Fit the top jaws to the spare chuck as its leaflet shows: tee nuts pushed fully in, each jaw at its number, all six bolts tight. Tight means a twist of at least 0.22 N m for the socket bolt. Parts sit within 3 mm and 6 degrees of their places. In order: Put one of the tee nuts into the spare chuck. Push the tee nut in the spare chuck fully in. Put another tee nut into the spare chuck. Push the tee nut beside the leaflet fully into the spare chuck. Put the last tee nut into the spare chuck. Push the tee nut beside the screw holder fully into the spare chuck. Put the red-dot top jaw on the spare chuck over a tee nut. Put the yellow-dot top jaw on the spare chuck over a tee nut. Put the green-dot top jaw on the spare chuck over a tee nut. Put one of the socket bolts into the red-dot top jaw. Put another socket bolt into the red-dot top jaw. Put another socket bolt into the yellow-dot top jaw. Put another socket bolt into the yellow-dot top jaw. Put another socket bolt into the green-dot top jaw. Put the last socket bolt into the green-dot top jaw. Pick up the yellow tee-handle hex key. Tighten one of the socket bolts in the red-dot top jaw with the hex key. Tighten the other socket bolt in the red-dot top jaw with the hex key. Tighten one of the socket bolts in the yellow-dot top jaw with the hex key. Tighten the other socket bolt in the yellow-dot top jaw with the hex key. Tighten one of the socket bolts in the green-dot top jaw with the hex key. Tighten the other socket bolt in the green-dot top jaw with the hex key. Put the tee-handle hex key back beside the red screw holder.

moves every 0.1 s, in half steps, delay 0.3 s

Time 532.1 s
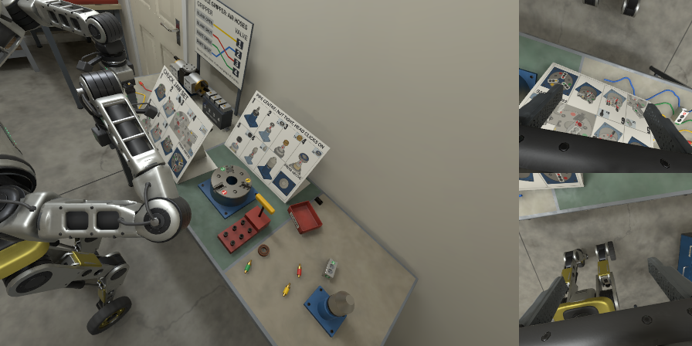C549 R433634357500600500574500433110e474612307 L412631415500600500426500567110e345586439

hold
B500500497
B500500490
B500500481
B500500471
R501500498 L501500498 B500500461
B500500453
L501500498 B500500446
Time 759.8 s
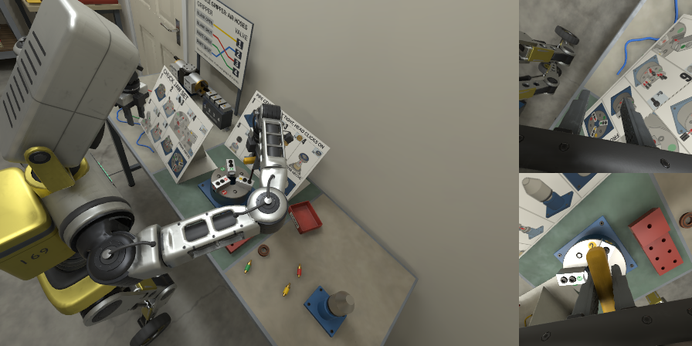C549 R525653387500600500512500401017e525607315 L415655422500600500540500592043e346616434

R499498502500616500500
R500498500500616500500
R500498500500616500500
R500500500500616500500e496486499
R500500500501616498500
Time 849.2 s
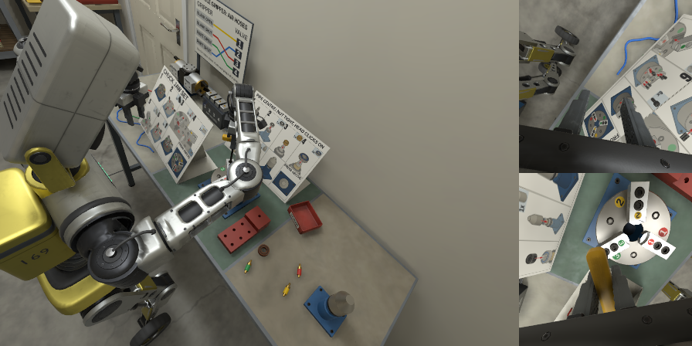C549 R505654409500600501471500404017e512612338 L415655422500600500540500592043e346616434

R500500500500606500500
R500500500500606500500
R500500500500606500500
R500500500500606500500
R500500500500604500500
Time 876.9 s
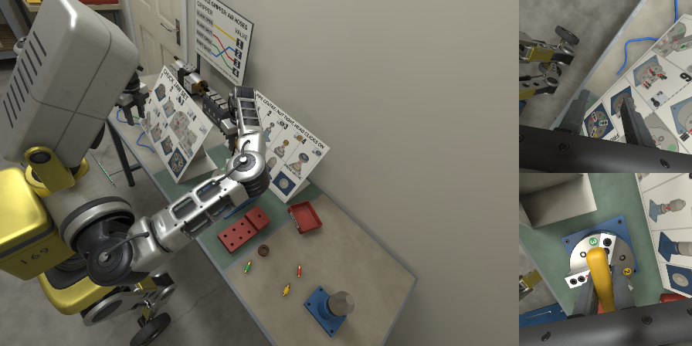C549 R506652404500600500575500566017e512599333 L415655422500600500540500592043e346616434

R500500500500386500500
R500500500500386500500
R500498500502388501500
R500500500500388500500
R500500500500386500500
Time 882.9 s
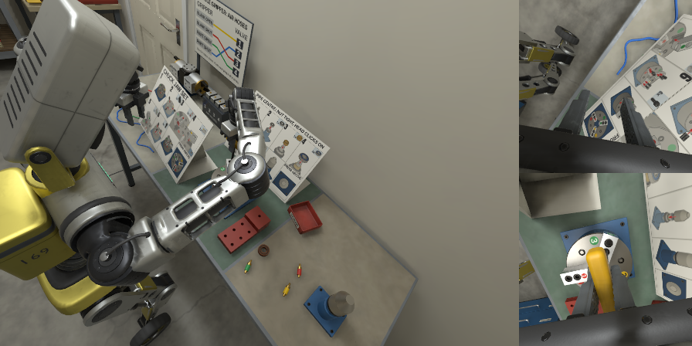C549 R506654404500600500580500560017e513600332 L415655422500600500540500592043e346616434

R500500500500494500500
hold
R500500500500494500500
hold
hold
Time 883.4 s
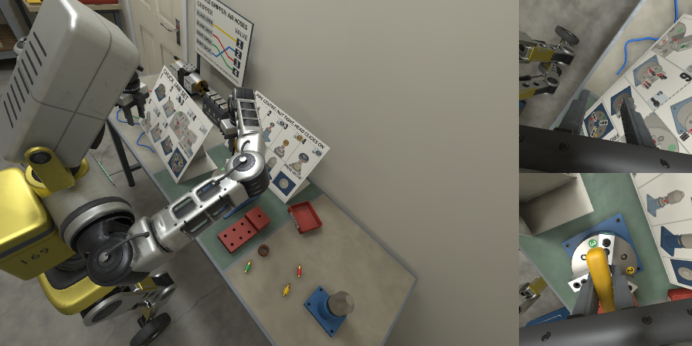C549 R506654404500600500584500554017e513600332 L415655422500600500540500592043e346616434

R500488500500496500500
R500478497500490500500
R501474493500484500500
R504474485500474500500
R512472471500454500500
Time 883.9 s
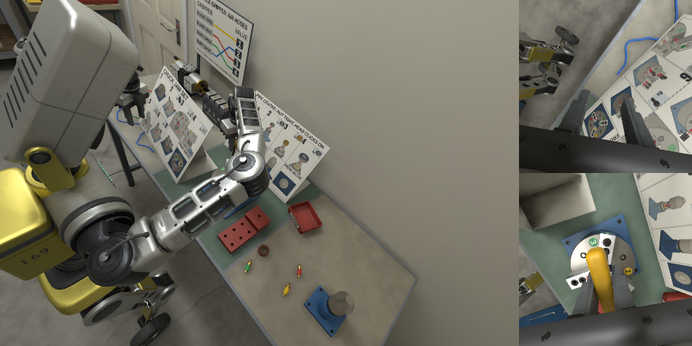C549 R506651404500600500581500559017e512599332 L415655422500600500540500592043e346616434

R521470457500434500500
R523474451500420500500
R526480451500416500500
R526488454499414502500
R526494457497412500500
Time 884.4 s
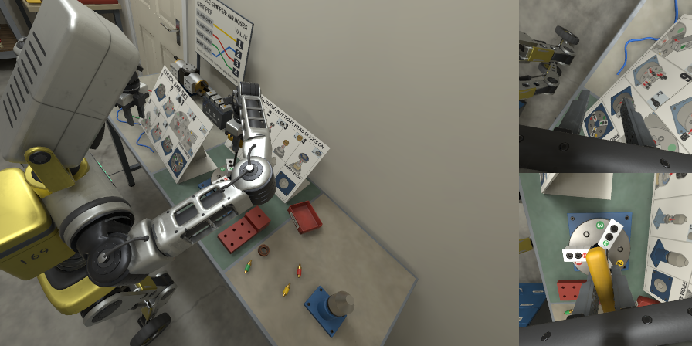C549 R510644394500600501536499593017e517597324 L415655422500600500540500592043e346616434

R528500461498412499500
R530504462500412500500
R530508465500412500500
R531512466500414500500
R532516469500414500500
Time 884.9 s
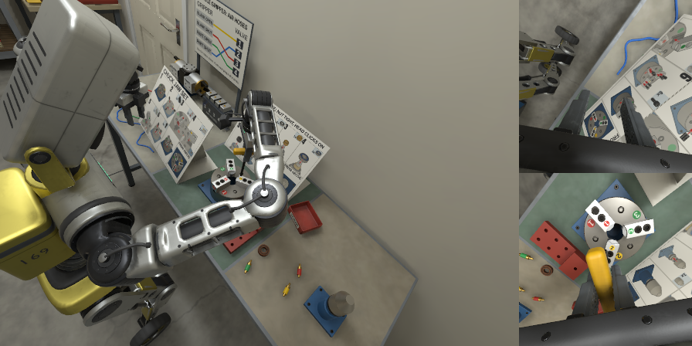C549 R517643383500600500462500592017e524600313 L415655422500600500540500592043e346616434

R530520471500412500500
R532524472500412500500
R532524472500414500500
R532524472500414500500
R532524472500412500500
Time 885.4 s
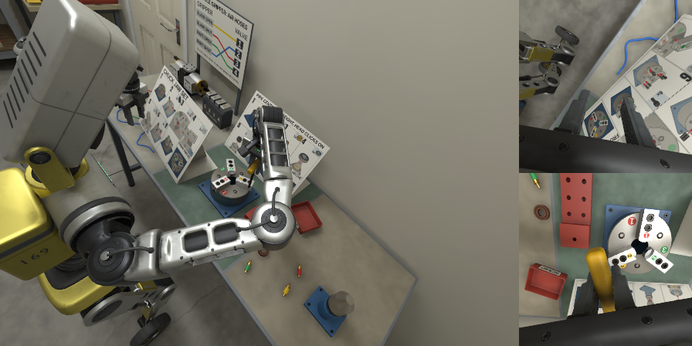C549 R527649374500600500403500525017e528606304 L415655422500600500540500592043e346616434

R533524473500412500500e506512474
R532528472500414500500
R531540466500428500500
R530554462498446499500
R519554472500470500500
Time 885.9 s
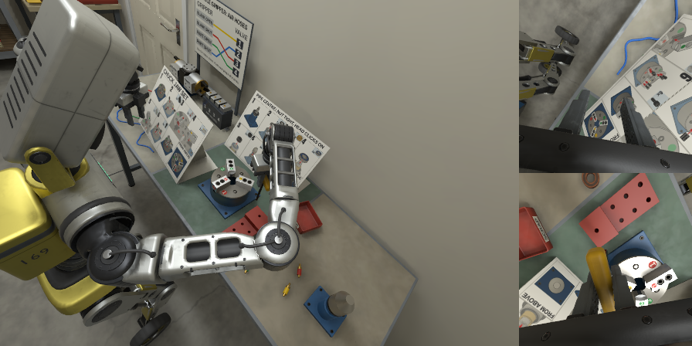C549 R535656367500600500412500453017e530612296 L415655422500600500540500592043e346616434

R509544487500490500500
R502524494
hold
hold
hold
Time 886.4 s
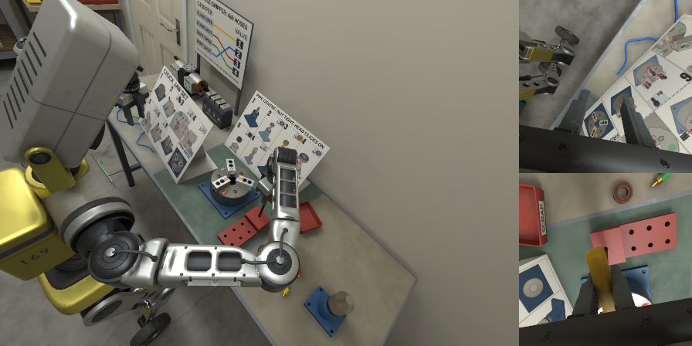C549 R539668361500600500427500432017e532618289 L415655422500600500540500592043e346616434

hold
hold
hold
R499498502
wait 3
R502502501
R503506500
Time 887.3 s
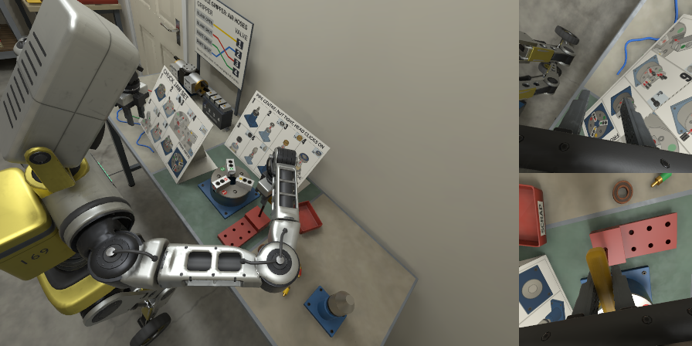C549 R539668361500600500427500432017e532618289 L415655422500600500540500592043e346616434

R501510498
R500510500
R500508500
R500508500
R500508500
R500508500
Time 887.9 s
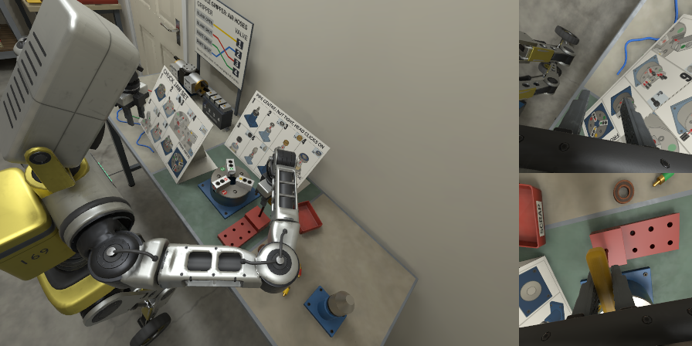C549 R539670361500600500427500432017e532618289 L415655422500600500540500592043e346616434

R500506500
hold
hold
hold
R500514500
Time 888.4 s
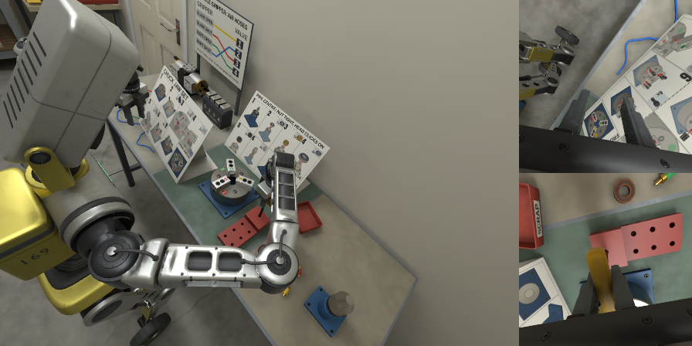C549 R539672361500600500427500432017e532619289 L415655422500600500540500592043e346616434

R500526500
R498528499
R498522499
R500518500
R500514500
hold
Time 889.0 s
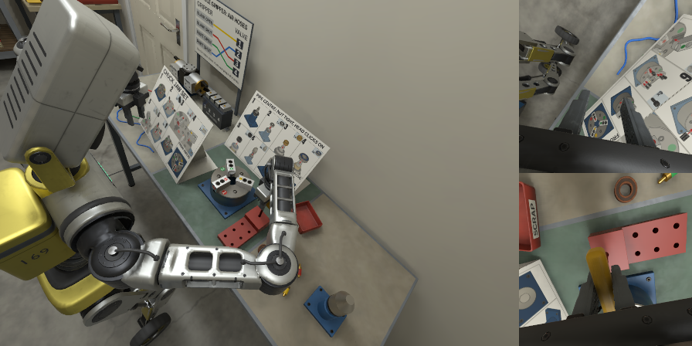C549 R539677361500600500427500432017e532621289 L415655422500600500540500592043e346616434

hold
hold
R500500500500500500530
hold
hold
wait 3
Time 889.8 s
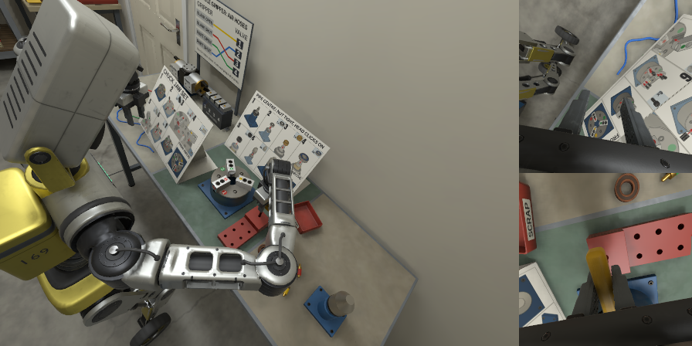C549 R539679361500600500427500432017e532622289 L415655422500600500540500592043e346616434

hold
hold
hold
hold
hold
